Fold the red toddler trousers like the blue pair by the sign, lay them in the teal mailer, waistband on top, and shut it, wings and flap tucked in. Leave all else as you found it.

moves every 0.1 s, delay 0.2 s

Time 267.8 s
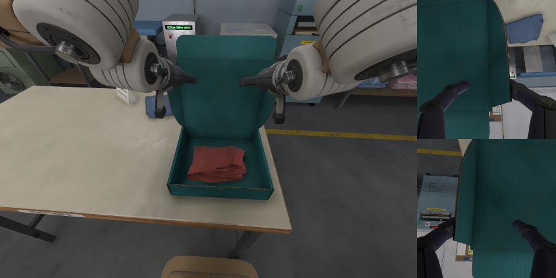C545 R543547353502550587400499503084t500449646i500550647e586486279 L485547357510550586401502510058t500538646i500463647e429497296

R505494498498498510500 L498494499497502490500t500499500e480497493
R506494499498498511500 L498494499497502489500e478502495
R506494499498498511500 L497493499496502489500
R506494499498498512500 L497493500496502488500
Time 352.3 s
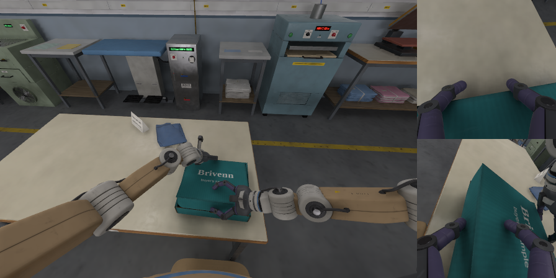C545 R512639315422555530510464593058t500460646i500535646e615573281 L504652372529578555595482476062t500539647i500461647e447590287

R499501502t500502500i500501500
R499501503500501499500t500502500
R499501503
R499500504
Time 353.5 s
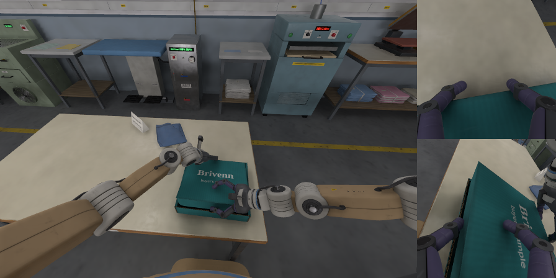C545 R512640317423556530510464593059t500458646i500533646e613573282 L504652372529578555595482476062t500540646i500461646e447590287

R499499502t500505500
hold
Rt500507500i500498500
R499500501t500508499i500496499
R499501501501500500500 Li500501500
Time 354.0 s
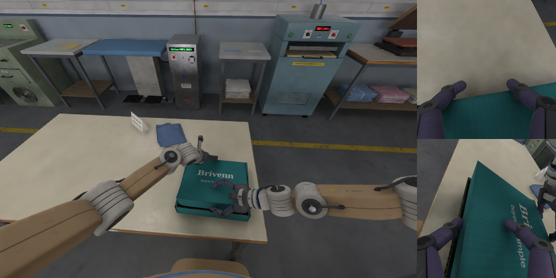C545 R512641317423556530510465593062t500457646i500535647e613573282 L504652372529578555595482476062t500540646i500460647e447590287

R499502501502500500500
R499502501502501500500
R499502501503501500500t500506500i500497500
R499503500 Li500502500
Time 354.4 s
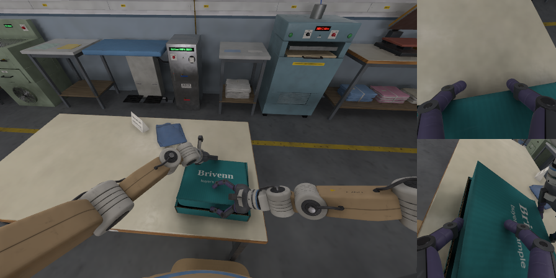C545 R512642317423555530510463593061t500457646i500535646e613574282 L504652372529578555595482476062t500540646i500460647e447590287

R499503500502500499500i500498500
R499503500503500499500t500505500i500499500
R499503501
R499502501502501500500
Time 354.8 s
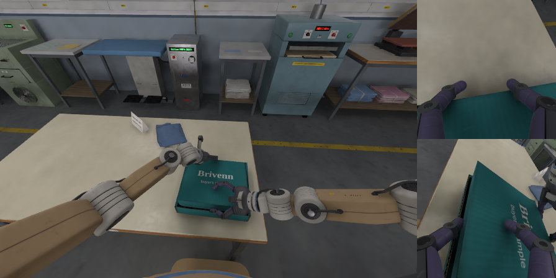C545 R512643317423555532510461591061t500457646i500535646e612575281 L504652372529578555595482476062t500540646i500461647e447590287

R499502501502501500500t500506500
Rt500507500i500498500
R499500501
Ri500497500
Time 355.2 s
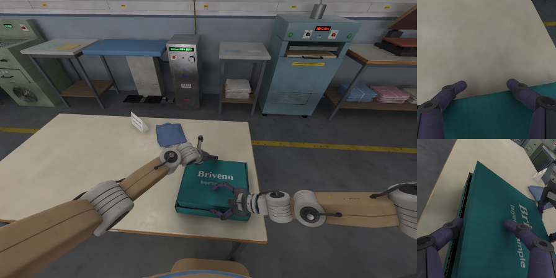C545 R512645317423554534510458590062t500457646i500535646e612577280 L504652372529578555595482476062t500540646i500461647e447590287

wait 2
R499498499
R499498496 Li500502499
R498497494
R498496492501500500500t500505500i500498500
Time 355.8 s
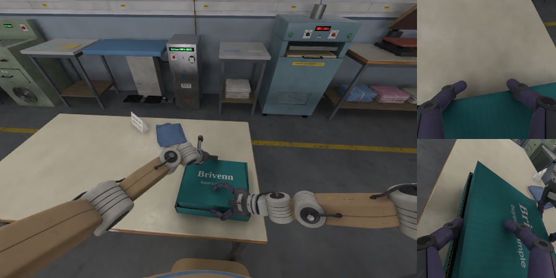C545 R512645316423554534510458590061t500458646i500536646e612577280 L504652372529578555595482476062t500540646i500461647e447590287

R498496492t500504500
R498497491i500501500
R498498490 Lt500499500i500500501
R498498490t500499500i500504500
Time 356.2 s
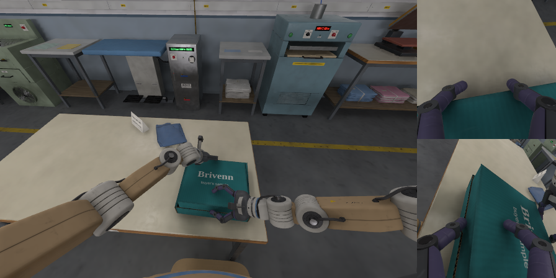C545 R512644314423554534510457590056t500462646i500534646e613577279 L504652372529578555595482476061t500540646i500462646e447590287

R498498491 Li500499501
R499499492e500499501
R499499492
R498499493
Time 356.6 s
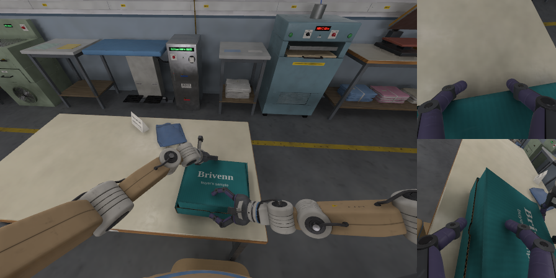C545 R511643310423554535510457590060t500461646i500537646e614578278 L504652372529578555595482476061t500539646i500461647e447590287

R498502493
R499505494
R499509494
R499510495
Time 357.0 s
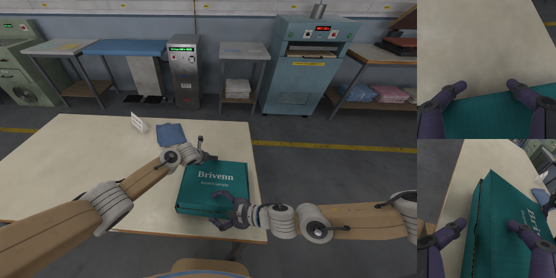C545 R511644308423554535511457590063t500461646i500540647e614579277 L504652372529578555595482476062t500539646i500461647e447590287

R499509496i500496500
R499508497i500495500
R499507497 Lt500501500
R499507498i500494500
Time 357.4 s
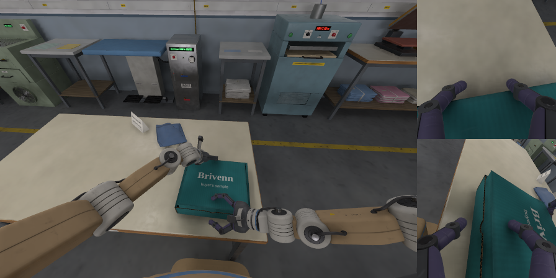C545 R511648306423554535510457590064t500461646i500542647e613581276 L504652372529578555595482476061t500539646i500461647e447590287

R499506499i500494500
R499505499i500494500
R499505498i500494500 Li500500499
R499505498i500494500
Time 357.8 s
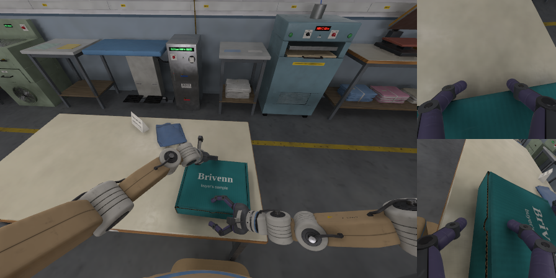C545 R511651306423553535510457590063t500461646i500540647e612583275 L504652372529578555595482476062t500540646i500461647e447590287

hold
R500501499 Lt500499500
Ri500495499 Li500499500
hold
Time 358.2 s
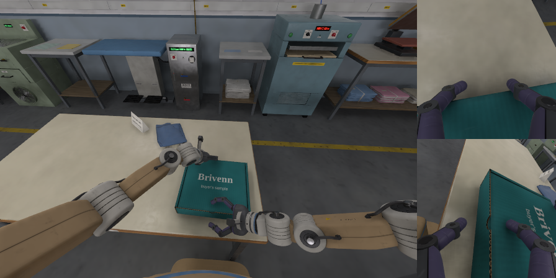C545 R511653306423553535511457590061t500461646i500538647e611584274 L504652372529578555595482476061t500540646i500462646e447590287

Li500499501
hold
R500499499 L499498499
R500495499 L498494500
R500491498 L498490501t500501500
R501487498i500499500 L497485502
R502486498i500503501e505491505 L496483501e495496506
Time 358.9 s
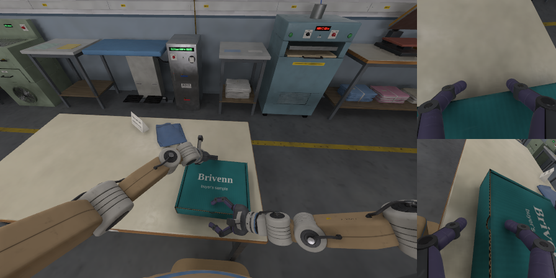C545 R511652306423554534510457590058t500461646i500535646e611584274 L504651372528578555595482476062t500539646i500461647e446590287

R502484498i500504501 L494482500
R503484497 L493482499
R504485496i500502500 L492482498
R506484497 L491482497
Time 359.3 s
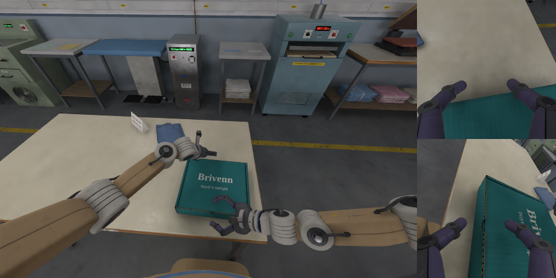C545 R512646305423554534510457590060t500461646i500537647e614581276 L502645373528578555595482476063t500540646i500461647e444590288

R507486497 L490483495t500499500
R506487496 L491484494
R506489496 L491487495
R505491497 L492490495
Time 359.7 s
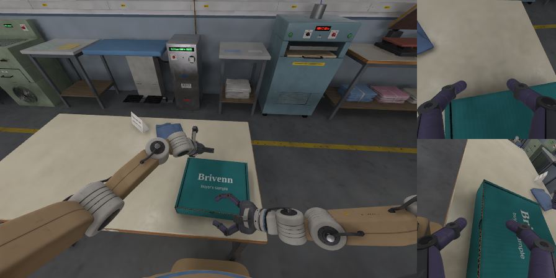C545 R515641304423554534510457590061t500461646i500538647e618577275 L499638371529578556595482476062t500540646i500461647e440591287

R503494498 L495494496
hold
L499498499
hold
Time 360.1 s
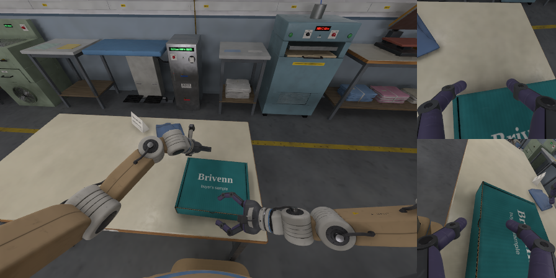C545 R517638303423554535510457590061t500461646i500538647e621575274 L496635370529578556595482476062t500539646i500461647e438593286

hold
hold
R498499499
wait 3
R504496499t500488500i500512500 L494495499502500500500t500512500i500488500
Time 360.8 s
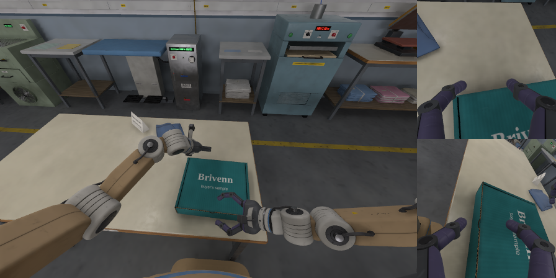C545 R516638303423554534510457590061t500461646i500538647e621575274 L496635370529578555595482476062t500539646i500461647e438592286

R510492500t500476500i500524500 L489492499504500500500t500524500i500476500
R514489502t500466500i500534500 L485490498505500499500t500534499i500470500
R515488503t500478500i500526499 L483489498505500499500t500524500i500475499
R517487502 L481488499506500499500
R520486502t500495499e515482495 L479487500507500499500t500503500
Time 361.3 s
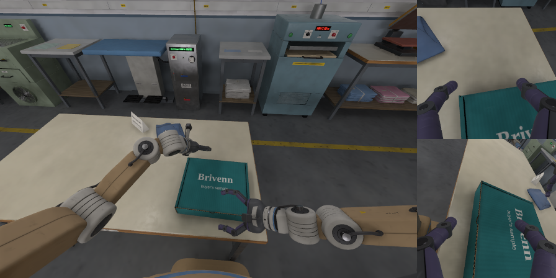C545 R520635304423554535510457590104t500438647i500559648e624572273 L493632370529576559595483475104t500561647i500441648e435594284

R522485503t500496499e516480494 L477485499508500499500t500501500
R521485503t500498499 L477485499508500499500
R522484503 L476485499508500499500
R522484504 L476485499508500499500
